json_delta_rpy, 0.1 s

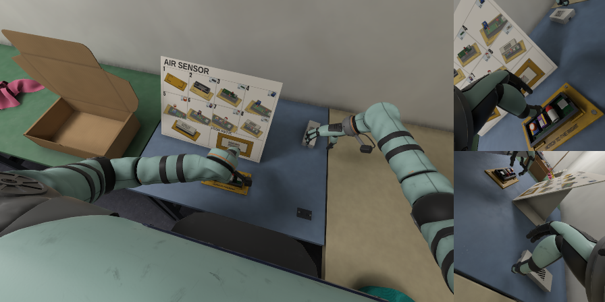R 521 -193 77, 0 0 -100, 12 99 0, 59, tips 13 4 105, 20 76 106, 5 76 105. L 356 82 73, 0 0 -100, -100 0 0, 19, tips 13 -18 105, 13 -61 105, 5 -37 62. Base. Head 16 59. Camera 61 18 682, 49 14 -86, 28 -96 0

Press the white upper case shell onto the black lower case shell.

{}
